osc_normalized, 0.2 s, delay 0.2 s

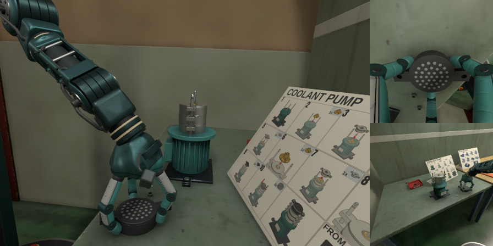R 493 -227 18, 0 0 -100, -99 12 0, 74, tips 0 -45 152, 39 23 152, -40 23 152. Base. Camera 580 -582 287, -1 97 -23, 100 2 5

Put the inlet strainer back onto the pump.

[0.027, 0.040, 0.175, 0.000, 0.001, 0.056, 0.21, 0.000, 0.000, 0.000, 0.000, 0.000, 0.000, 0.000, 0.000, 0.000, 0.000, 0.000, 0.000]
